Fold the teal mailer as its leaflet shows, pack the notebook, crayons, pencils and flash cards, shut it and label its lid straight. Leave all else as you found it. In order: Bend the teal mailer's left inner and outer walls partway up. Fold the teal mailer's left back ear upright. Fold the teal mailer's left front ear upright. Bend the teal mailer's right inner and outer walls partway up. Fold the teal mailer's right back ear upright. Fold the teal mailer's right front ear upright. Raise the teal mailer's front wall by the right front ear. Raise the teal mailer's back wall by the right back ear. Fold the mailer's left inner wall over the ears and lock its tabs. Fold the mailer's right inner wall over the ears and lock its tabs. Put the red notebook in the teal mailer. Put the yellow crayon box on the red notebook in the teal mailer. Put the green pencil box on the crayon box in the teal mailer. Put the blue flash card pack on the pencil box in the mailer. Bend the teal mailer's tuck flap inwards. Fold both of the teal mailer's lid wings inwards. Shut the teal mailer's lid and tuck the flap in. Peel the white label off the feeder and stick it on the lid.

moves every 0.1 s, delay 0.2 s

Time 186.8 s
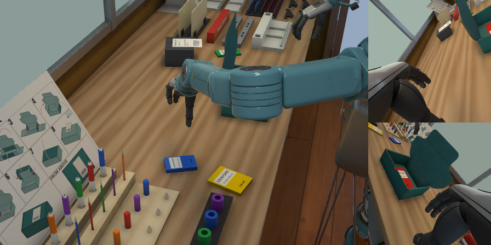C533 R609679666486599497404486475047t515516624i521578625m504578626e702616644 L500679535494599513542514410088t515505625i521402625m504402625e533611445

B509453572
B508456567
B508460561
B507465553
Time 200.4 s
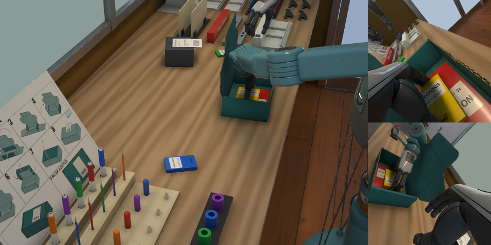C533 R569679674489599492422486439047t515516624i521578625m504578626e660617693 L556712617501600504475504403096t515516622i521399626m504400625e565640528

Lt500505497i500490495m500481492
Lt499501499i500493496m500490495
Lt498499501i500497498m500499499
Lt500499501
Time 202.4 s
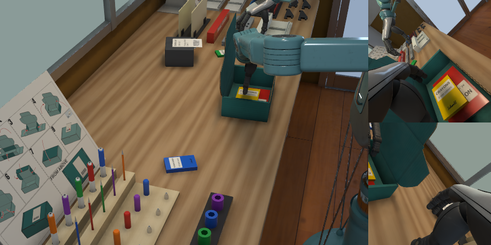C533 R564682680489599496403488480066t515506624i521587625m504588626e660615693 L552693603494600508478506403096t516521618i521386619m504385620e558625511

R496502504499510500500 L490501473502498503500e502496473
R497502503499510499500e496499499 L490502472502499503500e503496473
R497502504500510499500 L490502472502499503500
R497504505500510499500 L491502473502498503500
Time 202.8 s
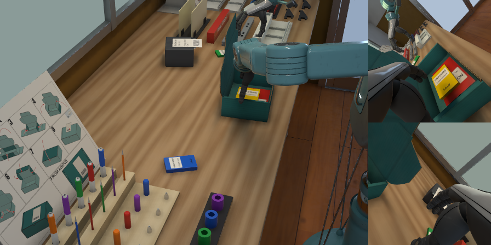C533 R562683682488599497401488495066t515506624i521587625m504588626e660615693 L547693591489599511480509402096t516521618i521386619m504385620e558623497

R496503505500509500500 L490501473502498503500
R496502505500509500500 L490501473502498503500
R496502504500510499500 L490501473502498503500
R497502504500510499500 L490501473502498504500
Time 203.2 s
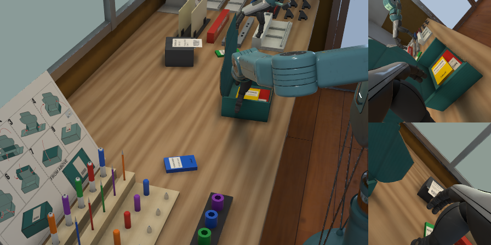C533 R561685684489599498401489509066t515506624i521587625m504588626e658615693 L543694579484598514482511402096t516521618i521386619m504385620e560623485

R497503505500510500500 L488501472502498503500
R495504506500513499500 L482501464502496501500e512503472
R494504507500516499500 L474501458501494499500
R494503507500515499500 L474501463499494498500
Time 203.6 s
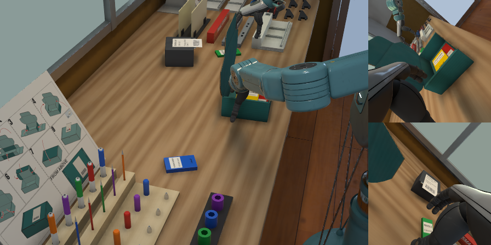C533 R560686686490599500404490524066t515506624i521587625m504588626e656616692 L538694567479596517485514402096t516521618i521386619m504385620e563625474

R496503506500512499500 L479501472498495497500
R496503505499510500500 L481500478498495496500
R496503505500509500500 L481500479498494496500
R496503504500509499500 L481500479498494496500
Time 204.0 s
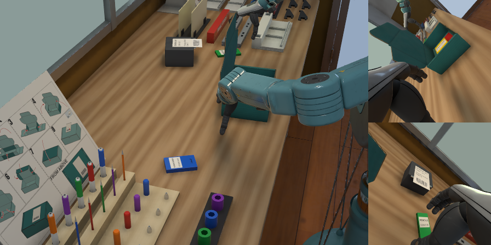C533 R557687689492600501410492544066t515506624i521587625m504588626e652617691 L528694552481597514494513401096t516521618i521386619m504385620e568627465

R497502504500510499500e489496497 L481500478499495496500
R497502504500510500500e490496497 L481500478498495496500
R496502504500509500500e490499497 L481500478498495496500
R496503504500509499500e491502497 L481500479498495496500
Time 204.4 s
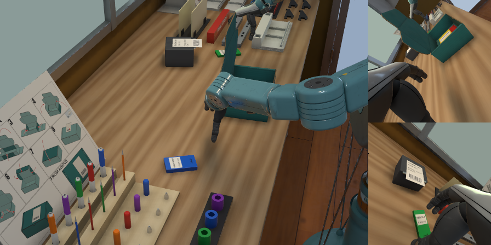C533 R556689691492600502417493556066t515506624i521587625m504588626e648617690 L520694542486598511503511401096t516521618i521386619m504385620e569628463

R497503504500510499500 L481501478498495496500
R497503505500510499500 L480500478498495496500
R496502505500510499500 L480500477498494496500
R495503506500513499500 L476500474498493496500e495498507
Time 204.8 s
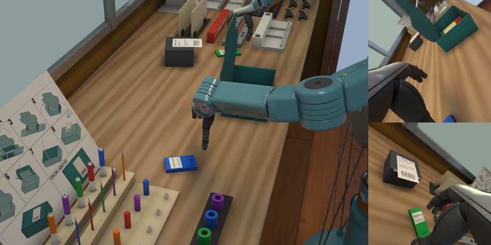C533 R554690693494600503426494567066t515506624i521587625m504588626e644617689 L512694533492599507511508401096t516521618i521386619m504385620e569628463

R494504507499517499500 L474500471498493495500
R493505509499519499500 L480500477498495496500
R492505509500519499500 L489500487499497498500
R493505509500519499500e476501487 L496500495
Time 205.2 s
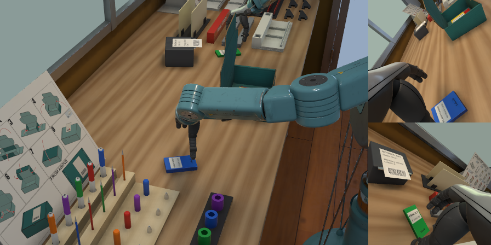C533 R552691696496600503442495582066t515506624i521587625m504588626e638618687 L502694521498600504520505402096t516521618i521386619m504385620e567628466

R493505509500518499500
R493504508500516499500 L500500500499500500500
R495504506500514499500
R497502504500509500500
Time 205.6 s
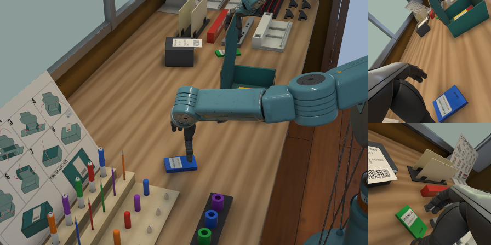C533 R549693700498600503467497594066t515506624i521587625m504588626e628619682 L500694519499600504522504403096t516521618i521386619m504385620e567629468

R498500502500504500500 L500500500
hold
hold
hold
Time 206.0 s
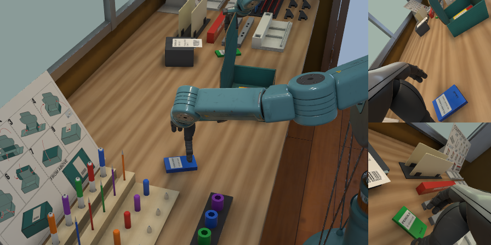C533 R548694701499600503478497597066t515506624i521587625m504588626e623621678 L500694519499600503522503403096t516521618i521386619m504385620e566629468

R500506503
R499512507
R497521512
R496528515501499500500
R498530515
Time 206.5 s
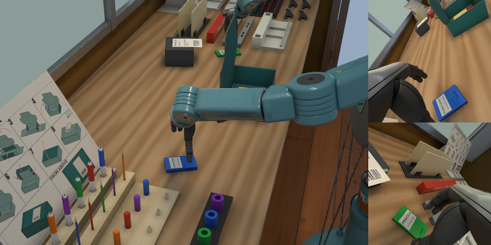C533 R548697702499600503478497597066t515506624i521587625m504588626e623623678 L500694519499600503522503403096t516521618i521386619m504385620e566629468

R498526512
R498521507
R499517503
R500515501
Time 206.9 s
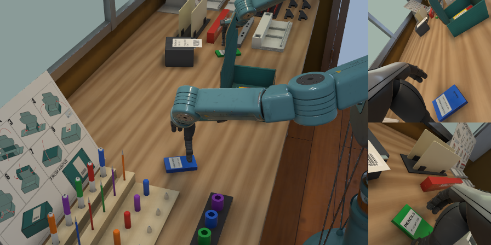C533 R547708709500600503477497597066t515506624i521587625m504588626e619631674 L500694519499600503522503403096t516521618i521386619m504385620e566629468

R500513500
R500508500
hold
hold
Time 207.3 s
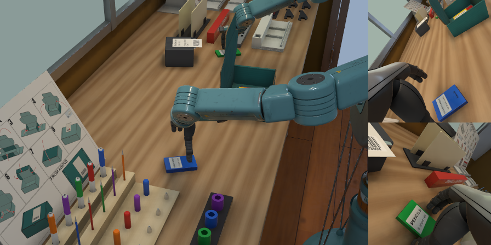C533 R546715709499600504477496597067t515506624i521587625m504588626e618635671 L500694519499600503522503403096t516521618i521386619m504385620e566629468

Rt501505501i500498500m500497500
Rt501507501i500495500m500495500
Rt501506500
Rt501505500i500495500m500495500
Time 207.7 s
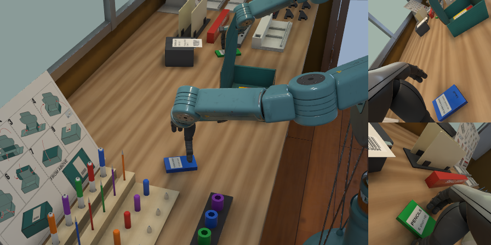C533 R546715709499600503477497597066t515506624i521587625m504587626e618636671 L500694519499600503522503403096t516521618i521386619m504385620e566629468

Ri500495500m500495500
Rt501505500i500495500m500495500
Ri500495500m500494500
Ri500495500m500494500
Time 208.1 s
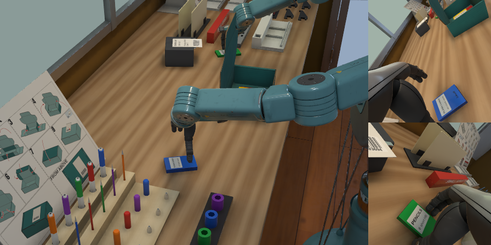C533 R546715709499600503477497597059t514507624i521581626m504581626e618636671 L500694519499600503522503403096t516521618i521386619m504385620e566629468

Rt501506500i500495500m500494500
Ri500495500m500494500
Ri500494500m500494500
Rt501502500i500495500m500494500
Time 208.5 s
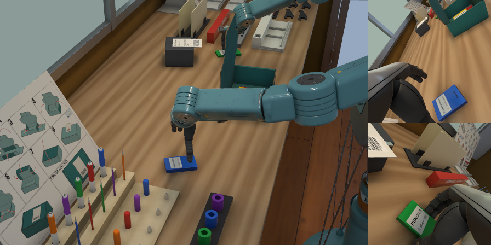C533 R546715709499600503477497597052t514507624i521575626m504574626e618636671 L500694519499600503522503403096t516521618i521386619m504385620e566629468

Ri500494500m500494500
Ri500494500m500499500
Ri500494499
Rt501507500i500498499m500498499
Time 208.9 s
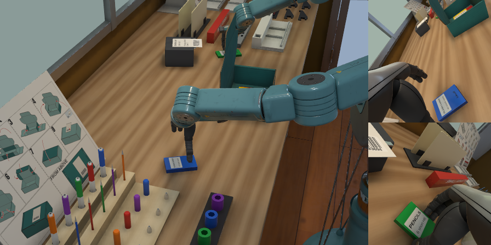C533 R546715709499600503477497597046t514507624i521568626m504567626e618636671 L500694519499600503522503403096t516521618i521386619m504385620e566629468

Rt501511500i500497498m500496498
Rt501515499i499494498m500495498
Rt501515500
hold
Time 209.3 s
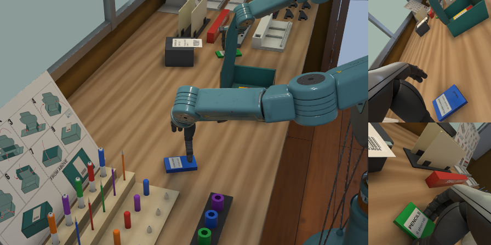C533 R546715709499600503477497597045t514507624i522566625m504566625e618636671 L500694519499600503522503403096t516521618i521386619m504385620e566629468

hold
R501501501
R500497501
R500487501e501488505
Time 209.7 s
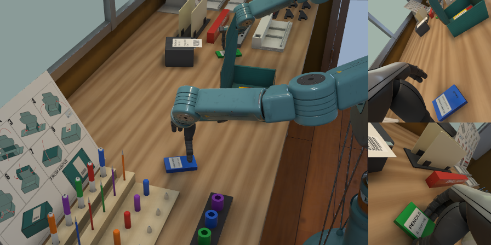C533 R546715709499600503477497597043t514508624i521566625m504566625e618636671 L500694519499600503522503403096t516521618i521386619m504385620e566629468

R500475499
R500464499
R501459498500499500500
R505463490500496500500
